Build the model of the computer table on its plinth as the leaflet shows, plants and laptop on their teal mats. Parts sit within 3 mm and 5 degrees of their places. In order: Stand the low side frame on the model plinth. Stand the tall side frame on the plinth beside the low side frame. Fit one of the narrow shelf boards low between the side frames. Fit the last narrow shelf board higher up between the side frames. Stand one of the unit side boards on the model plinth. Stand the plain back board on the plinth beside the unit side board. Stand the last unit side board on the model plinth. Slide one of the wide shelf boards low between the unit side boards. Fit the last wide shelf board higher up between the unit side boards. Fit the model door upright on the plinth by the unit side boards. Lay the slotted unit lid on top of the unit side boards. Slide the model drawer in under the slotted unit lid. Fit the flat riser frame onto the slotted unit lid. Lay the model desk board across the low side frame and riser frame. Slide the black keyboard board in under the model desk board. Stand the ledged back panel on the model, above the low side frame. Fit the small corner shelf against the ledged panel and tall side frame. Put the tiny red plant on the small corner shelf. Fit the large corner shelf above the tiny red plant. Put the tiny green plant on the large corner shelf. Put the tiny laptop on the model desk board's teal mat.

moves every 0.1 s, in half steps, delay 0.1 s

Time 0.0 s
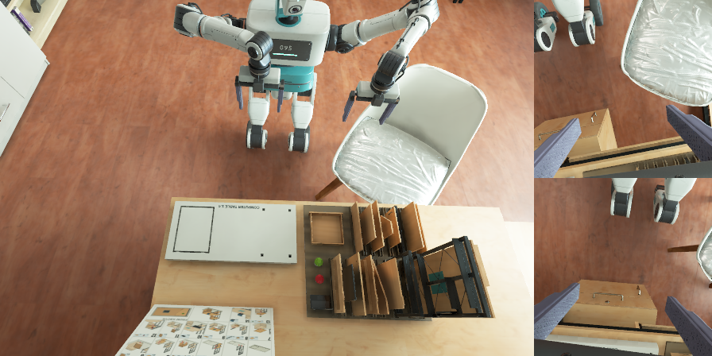C564 R500706422500600500600500492128e440651467 L597715416500600500600500492128e637649480

hold
R500496500 L500496500
R500488500e500488500 L500488500e500488500
R500476500e500474500 L500476500e500474500
R500466500e500464500 L500464500e500464500
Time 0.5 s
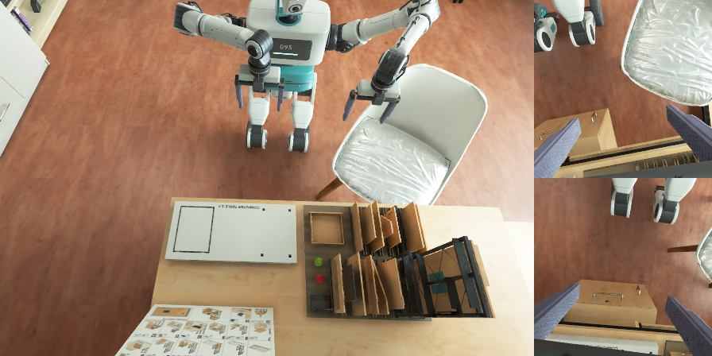C564 R500705422500600500600500492128e440650467 L597714416500600500600500492128e637648480

R500456500e500460500 L500456500e500460500
R500450500e502456501 L500450500e497456501
R500452500e502458501 L500452500e497456501
R500458500e500460500 L500458500e500460500
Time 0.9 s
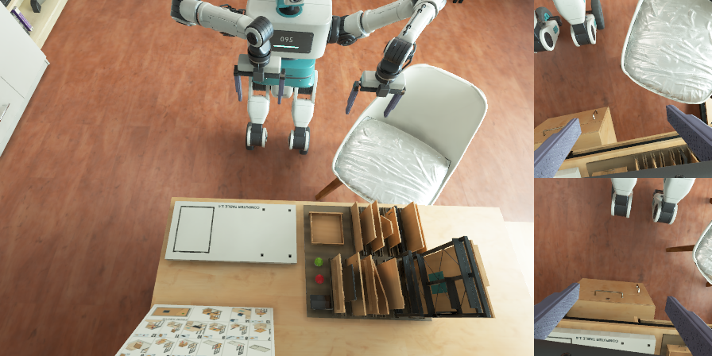C564 R500694422500600500600500492128e441641467 L597702416500600500600500492128e636639481

R500462500e500460500 L500462500e500460500
R500462500e500460500 L500462500e500460500
R500462500e500460500 L500462500e500462500
R500462500e500462500 L500462500e500462500
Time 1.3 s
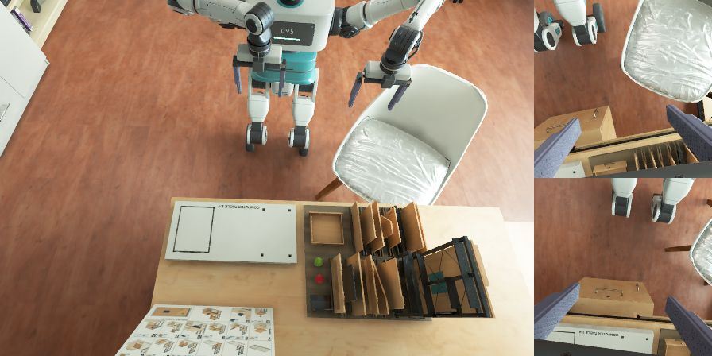C564 R500684422500600500600500492128e441632467 L597693416500600500600500492128e636630481

R500462500e500462500 L500462500e500462500
R500464500e498462499 L500464500e500462500
R500462500e500462500 L500462500e500460500
R500462500e500462500 L500464500e500462500
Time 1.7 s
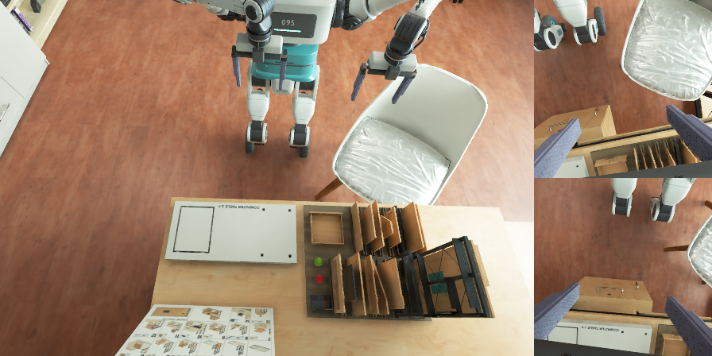C564 R500676422500600500600500492128e441623467 L597685416500600500600500492128e636621480

R500462500e500462500 L500464500e500462500
R500462500e500462500 L500462500e500462500
R500462500e500462500 L500460500e502462501
R500468500e498462499 L500466500e503464499
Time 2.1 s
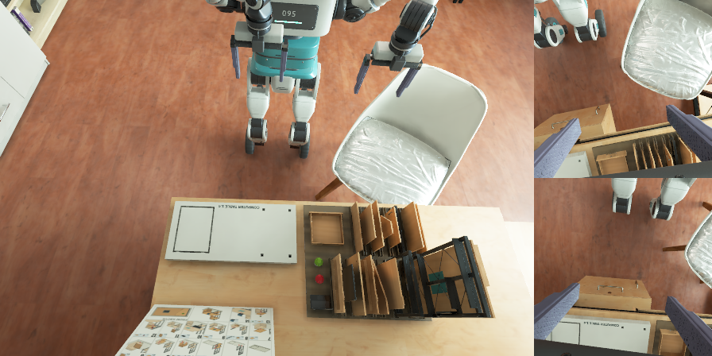C564 R500667422500600500600500492128e441615467 L597676416500600500600500492128e636612480

R500478500e497468498 L500480500e504468498
L500492500
hold
hold
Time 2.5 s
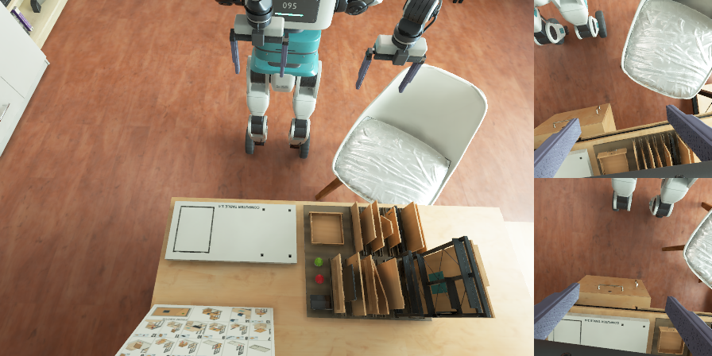C564 R500664422500600500600500491128e440608467 L597673416500600500600500492128e637606480

hold
hold
R508502507504498489500 L519498500496502491500
R515508514508496475500 L544496501492506481500
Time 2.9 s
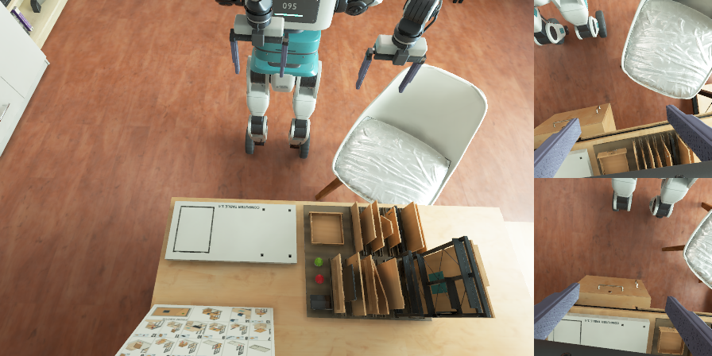C564 R500664422501600500600499492128e440609467 L598672416501600500600499492128e637606480

R523516523513494459500 L571492503487512471500
R534518532517492445500 L592488502483518462500
R543512533519494437500e424570506 L603492496483528458500
R549500527523498434500e434576505 L606496491488538458500
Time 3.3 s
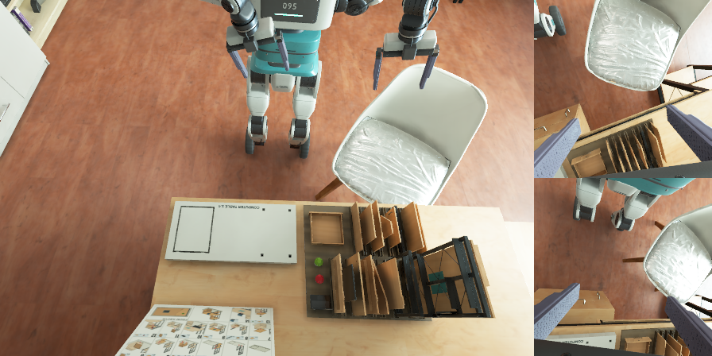C564 R506667428535593512594465495128e428618466 L615671417524596487595474482128e639605487

R562478514524506437500e454570498 L601500486494548464500
R571458498524514440500e474560494 L594506479498554468500
R579442489528518442500e487552490 L591508477500558469500
R581434481529522443500e494550487 L589508476502562469500
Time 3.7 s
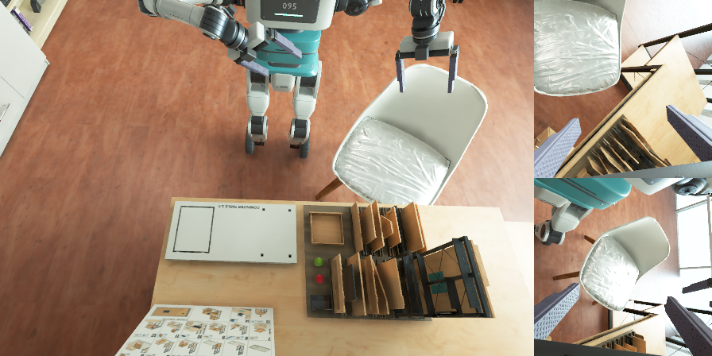C564 R520661430575563522566428479128e417633466 L637671413540587470571450451128e649613495

R581430478529524443500e497550486 L583510478504562470500
R577430476528524445500 L574510477503560472500
R570434477526522448500 L551510477503556472500e533594527
R562440479523520453500 L528512477503552472500e512534535
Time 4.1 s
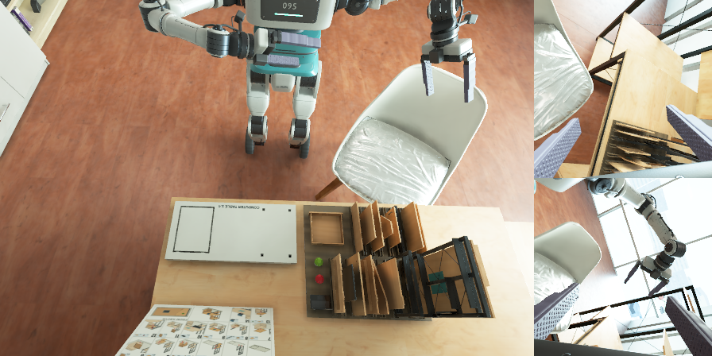C564 R538645425596521516526416453128e417644463 L654673408539578452529440425128e661635504

R556440477525522454500 L515512479504554470500e499486548
R555438475530524450500 L508512479503560467500
R541444471535528453500 L503516476503564467500
R515458467543532463500 L498516476506564466500
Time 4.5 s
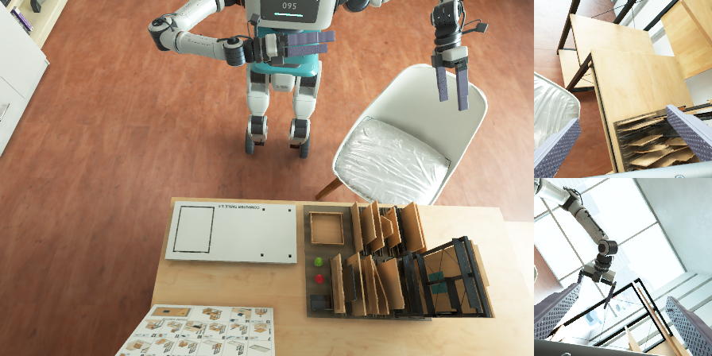C564 R551632420599483499487426434128e421658459 L657676402533571438479441422128e662637513

R484474467551534472500 L494514475506564466500
R461488467558534481500 L490516473504564465500
R450496468562534486500 L481518470501562463500
R445498467562534486500e474476520 L465520465496558463500
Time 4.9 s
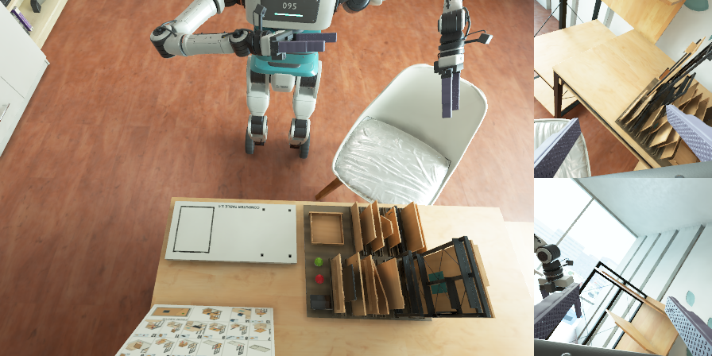C564 R546627413590473465456462418128e419667461 L655680396518567428431456443128e661634518

R445500467562534486500 L448522458493554461500
R445502467564534487500 L432524450489552461500
R444504469564534487500 L426524449486550461500e508528458
R444508473563534489500 L426524451485546463500
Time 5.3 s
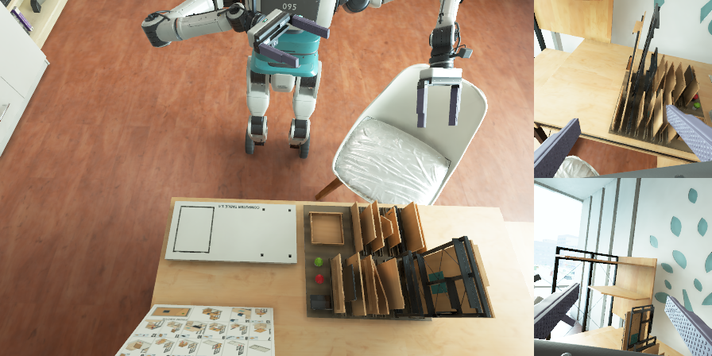C564 R534627406574490433434508425128e414659464 L643685386504558419404479480128e662639514

R442520477562528493500 L437520460488538469500
R439536482562518497500 L456514472492528479500
R433550491562508505500 L475506483496516488500
R430566500564498510500e475486530 L490502494499506495500
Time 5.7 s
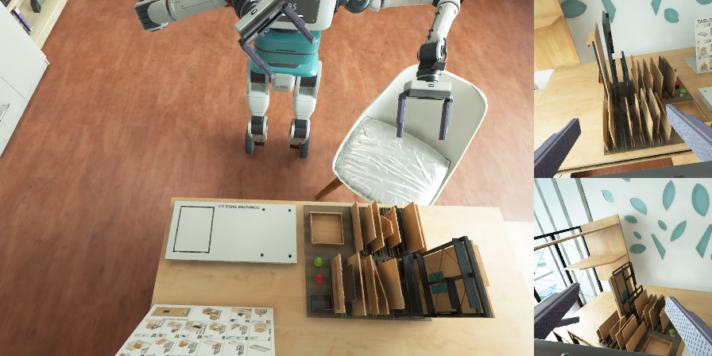C564 R520633401561522424423541451128e412647467 L631689379494552415400500507128e664647506

R431574506562490514500e480502521
R438572507558486512500e492502509
R448558509548488510500
R463542508535492507500
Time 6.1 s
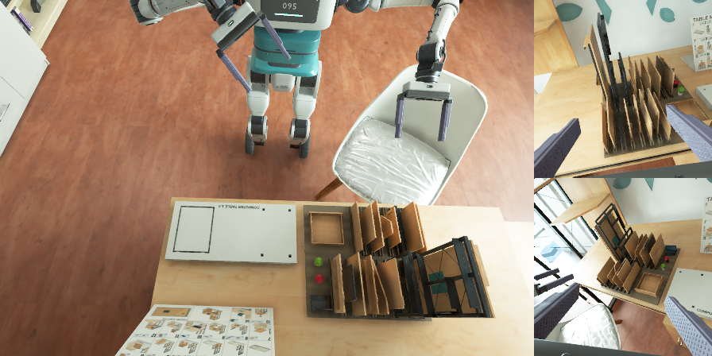C564 R505648402562558446422553467128e408645472 L630689378494552415400501508128e664648505

R478526506522496506500
R492512502510498503500
hold
hold
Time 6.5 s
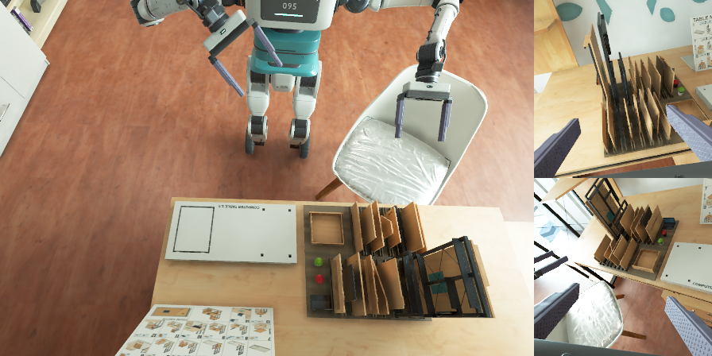C564 R501653403561566457421555472128e408646472 L630689378494552415400501508128e664648505

B500500499
B501500491
B502500477
L497500498 B502500461
R496500500 B503500448
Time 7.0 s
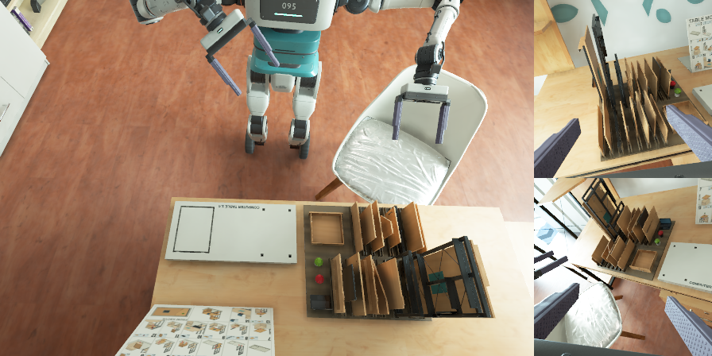C564 R497653404560566455420555475128e406646475 L625689375491552415401501511128e663648500

L497498498 B504500439
R497500501 B505500434
B505499434
B504499438
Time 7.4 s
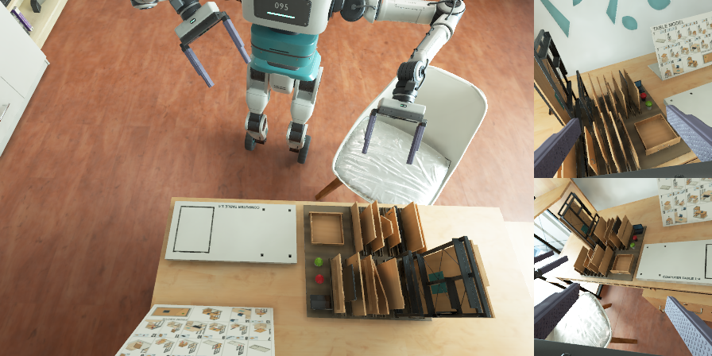C564 R474653410551566445417555489128e398646497 L595689358476552418404501529128e655650474

B503500447
L502500501 B503500459
B502500474
R502500497 L503500499 B501500490
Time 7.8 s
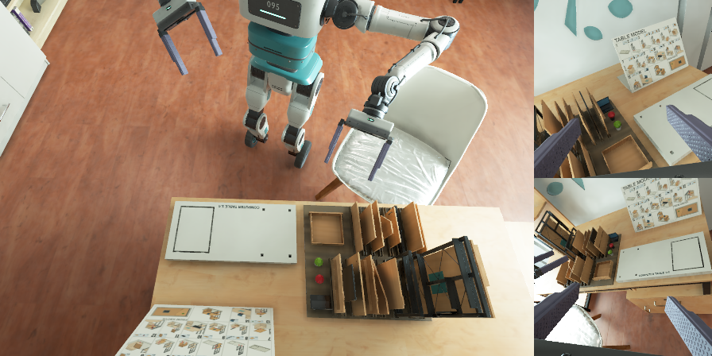C564 R455653419541566437416555503128e394646517 L565689347463552423410501544128e644650452

R504500498 L506500501 B507500506
B518500521
B532501534
L498504496 B543502546
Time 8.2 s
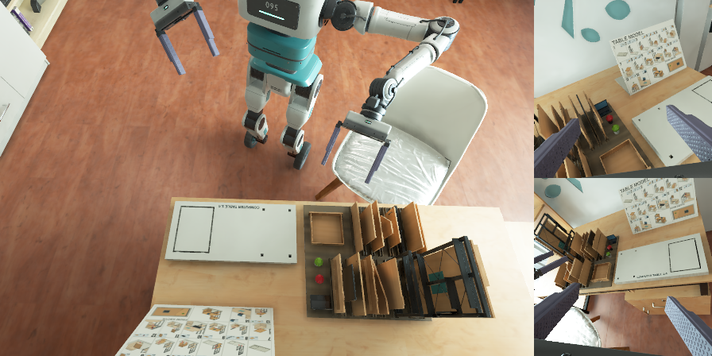C564 R455652415541566437416555502128e393646512 L566689345463552423410501544128e643648450

R500502496 B552503555
R504500498 L503502499 B557503561
B560503564
B560504564
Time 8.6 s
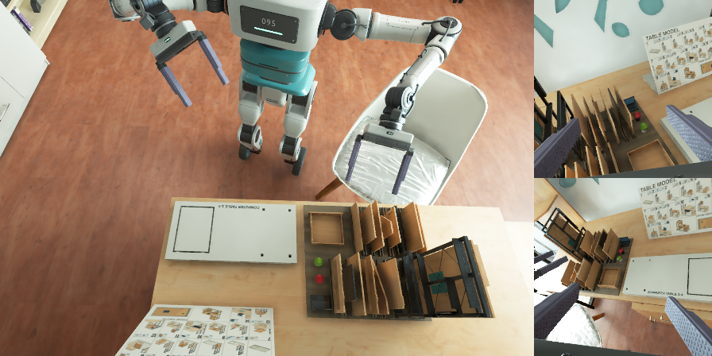C564 R465653384551566445417555489128e388646470 L586689333476552418404501529128e645648450

B557504561
B551503555
B542502546
B531501534
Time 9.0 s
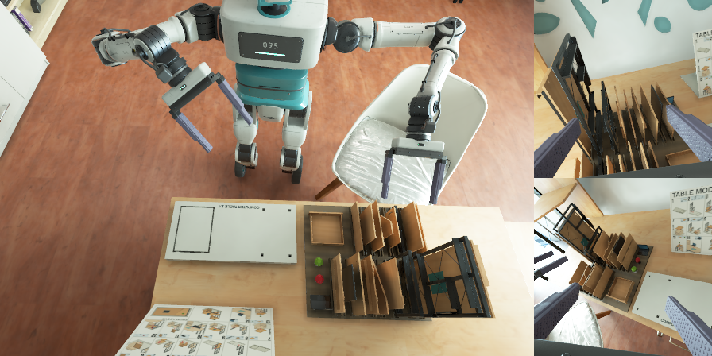C564 R481653354559566455420555475128e392646421 L609689325490552415401501512128e647648450

R498498503 L499498502 B519500521
hold
R497498505 L496496502
R497498505
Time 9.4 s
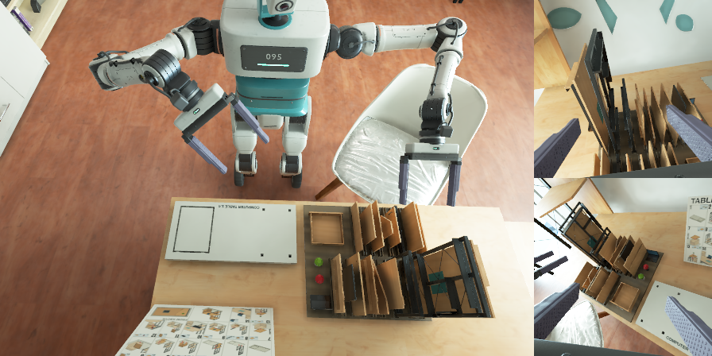C564 R492653339563567460423555468128e395646403 L622690322498552415400501503128e648648450

hold
hold
hold
L500500500
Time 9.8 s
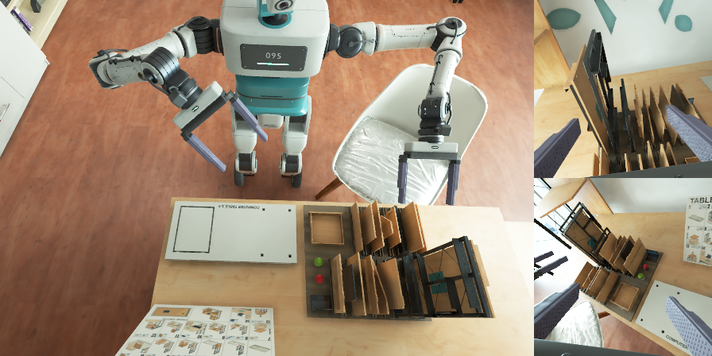C564 R491653340563566460423555468128e395646404 L621689322498552415400501503128e648648450

hold
hold
hold
B500500498
B503500489
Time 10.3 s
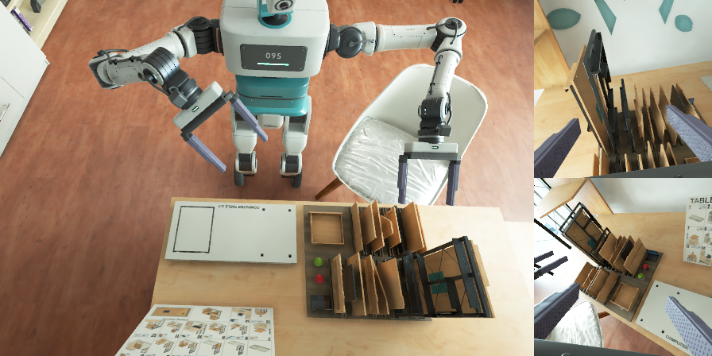C564 R491653340563566460423555468128e395646404 L621689322498552415400501503128e648649450

B509500473
R497502498 L498500496 B514499457
L496502495 B518499445
R496500500 L497500498 B520499439
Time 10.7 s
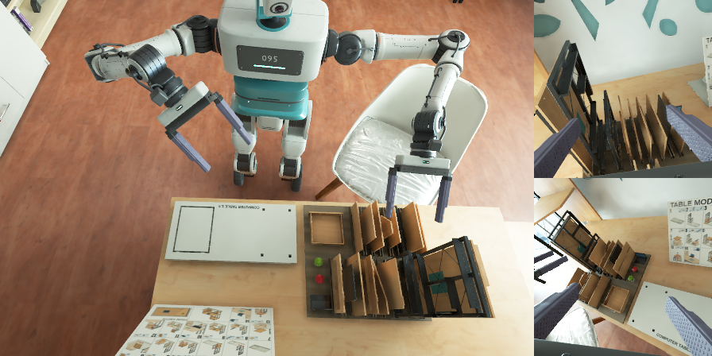C564 R481653339560566455420554474128e390646410 L610689311491552415401501511128e646649436

B520499439
B517499445
B513499457
B508500473
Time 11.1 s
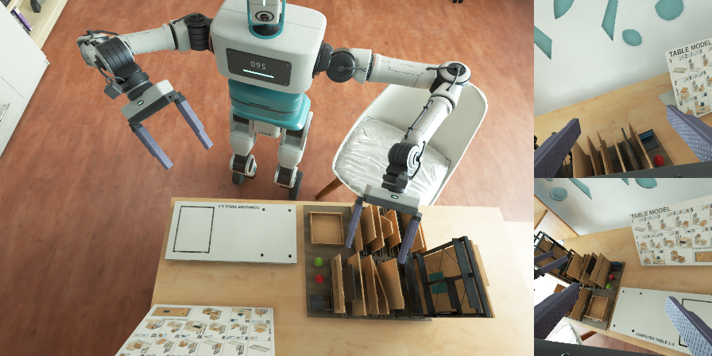C564 R454653338550566444417555491128e380646425 L574690284475552419405501530128e637649403

R504500500 L503498502
L505500503 B500500510
B500500530
R503500499 L503500502 B500500545
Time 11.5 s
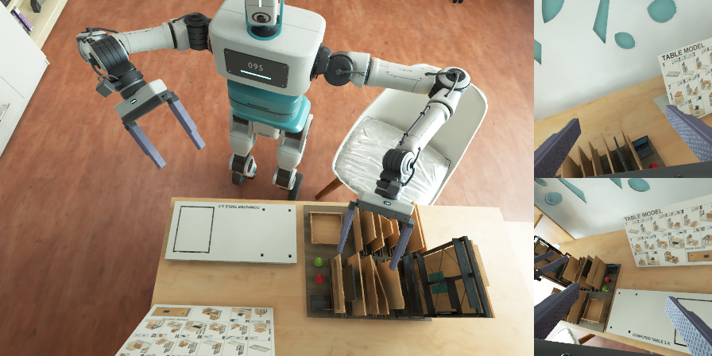C564 R453653338550566444417555491128e379646427 L573689283474552419405501531128e635649396

R504500498 B500500556
B500500561
L502500501 B500500561
R500500500 B500500554
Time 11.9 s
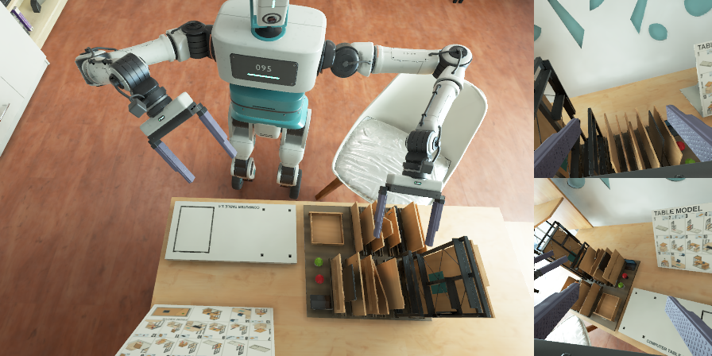C564 R475653330559566453420555477128e385646406 L602689297488552415401501514128e642648418

B500500542
L498500499 B500500526
R497500501
R496500500 L497500498
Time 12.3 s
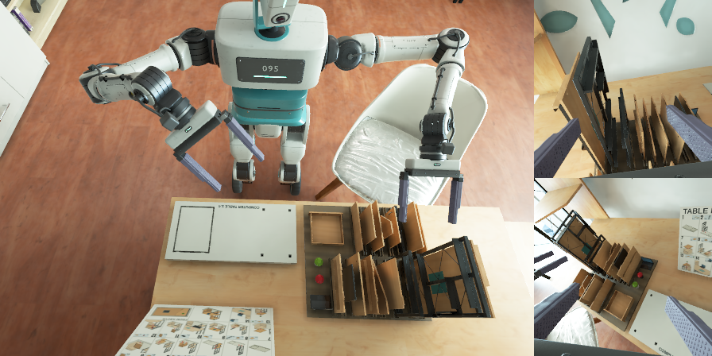C564 R489653327563566460422555468128e392646390 L619689309498552414400501503128e646648437

hold
hold
hold
L502516497499500502460
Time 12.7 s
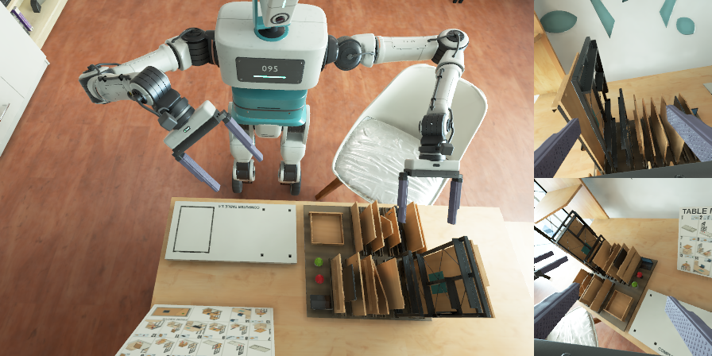C564 R488653327563566460423555468128e392646390 L618689308498552415400501503128e646648436

L504536489497500501460
L506560478497500501460
L508578467496500502500
L507584460497498501460
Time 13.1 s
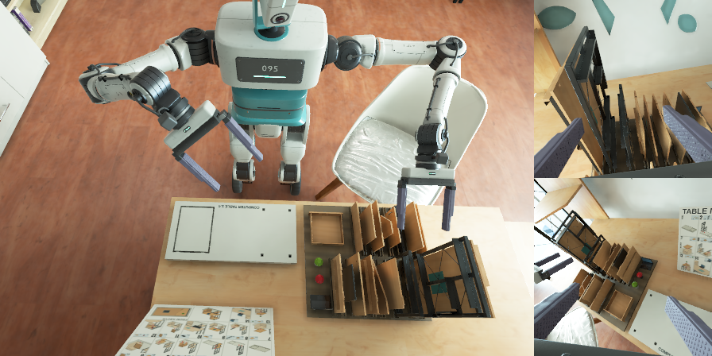C564 R488653327563566460423555468128e392646390 L619699305497551414400500503107e646653434

L506580459498498499460
L502560466500500500460
L500540477500500500460
L500518488500500500461
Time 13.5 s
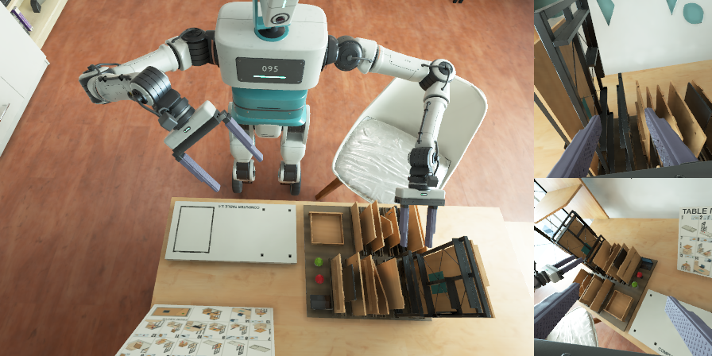C564 R488653326563566460423555468128e392646390 L620715296497550413400500503054e645668426

hold
hold
L500500500
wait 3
L500506488
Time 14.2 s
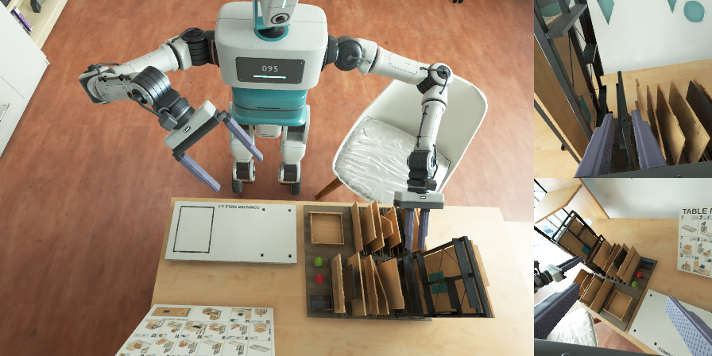C564 R488653327563566460423555468128e392646390 L620716296497550413400500503026e644670425

L500514472
L500524458
L497528450501500498500
L499530448
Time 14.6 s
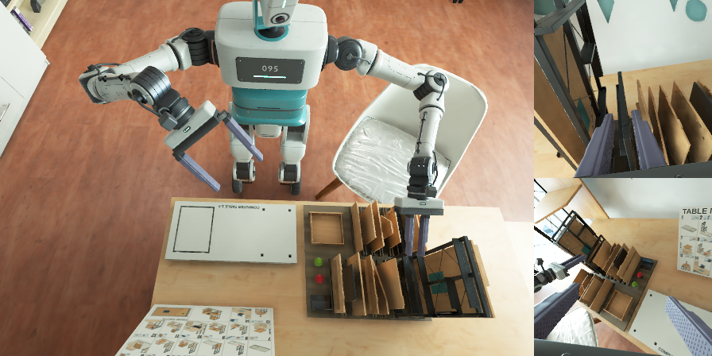C564 R488653327563566460423555468128e392646390 L620719290497550413400500503026e642676420

L499528448
L499526455
L500520465
L500512477
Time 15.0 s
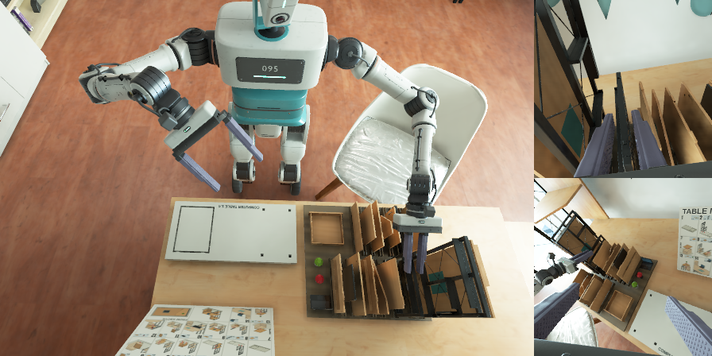C564 R488653326563566460423555468128e392646390 L620726279498551414400500503026e636684410

L500506488
L500504496
hold
hold
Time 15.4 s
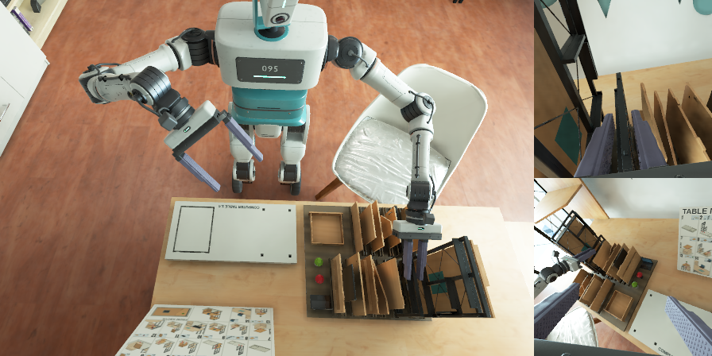C564 R488653327563566460423555468128e392646390 L620728275498550414400501503026e634686407

L500500500500500500474
hold
hold
hold
